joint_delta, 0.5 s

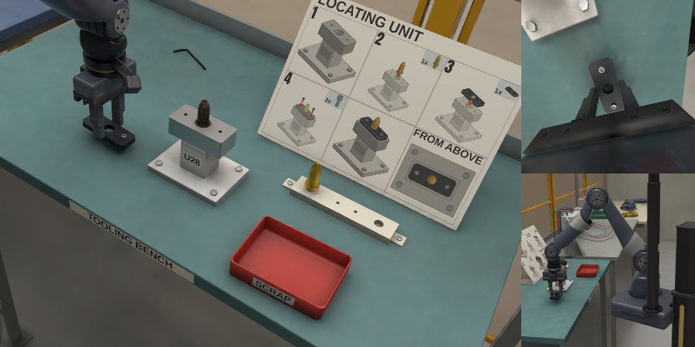R joints -30 41 91 0 48 -85, 448 222 39, 0 0 -100, -91 -41 0, 40. Torso joints 523. Base. Camera 127 -593 723, 49 56 -67, 82 -56 13

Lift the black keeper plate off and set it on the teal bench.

R499510503501486500490 B500500500
